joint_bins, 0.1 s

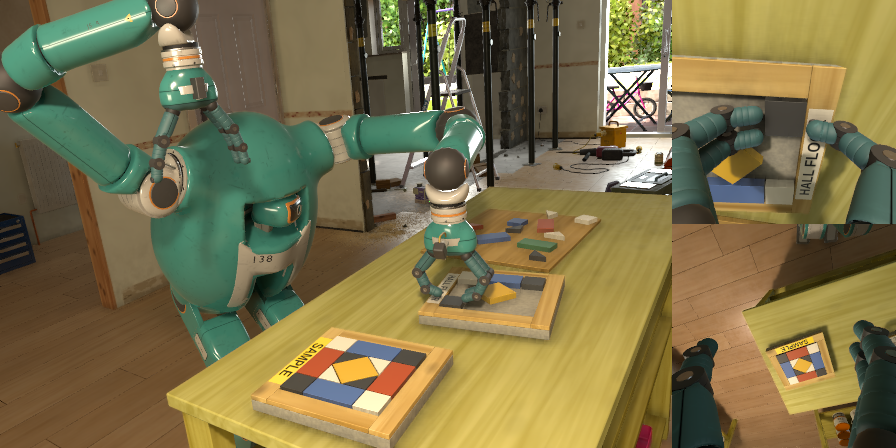R joints 27 135 40 107 141 -101 -42, 357 -257 326, 0 0 -100, 0 100 0, 126, tips 0 -75 146, 12 74 147, -12 74 147. L joints 119 46 -81 80 -85 85 -96, 583 69 34, 0 0 -100, -92 -40 0, 37, tips 0 28 130, 12 -26 131, -12 -26 131. Torso joints 328. Base. Camera 1192 -651 468, -76 59 -28, 64 76 -10

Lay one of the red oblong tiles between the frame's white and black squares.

128 128 128 128 128 128 128 255 128 128 128 128 128 128 128 128 128 129 131 129 132 129 129 129 77 128 128 128 128 128 128 128 128 128 128 128 128 128
